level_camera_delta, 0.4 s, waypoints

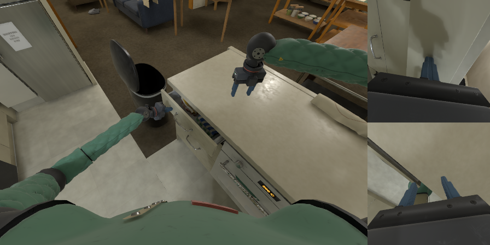R 257 477 494, 0 100 0, 100 0 9, 61. L -89 775 650, 72 43 55, 34 -90 25, 0. Base. Head 0 55. Camera 1578, 0 82 57, 100 0 0

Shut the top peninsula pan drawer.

R501500500 L541500530500500500501 B500500500
